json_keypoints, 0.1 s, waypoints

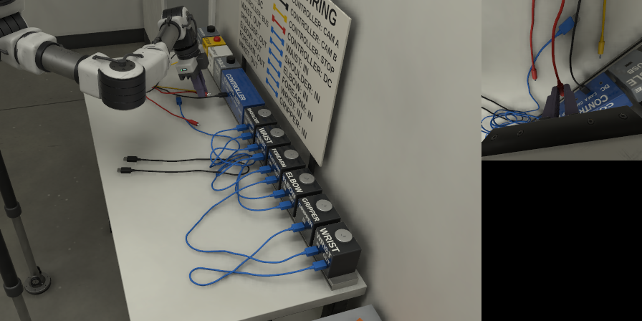R 729 15 882, 29 -11 -95, 53 85 7, 10. Base. Camera 382 -1231 1696, 28 72 -64, 95 -32 6
{"arm": {"points": [693.9, 28.4, 995.9, 720.9, 2.6, 880.9, 736.9, 28.2, 882.8]}, "base": [0.0, 0.0, 0.000]}

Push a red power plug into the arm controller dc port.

{"arm": {"points": [706.3, 65.0, 992.3, 742.5, 51.0, 878.3, 745.5, 70.8, 878.6]}, "base": [0.1, -0.1, 0.000]}
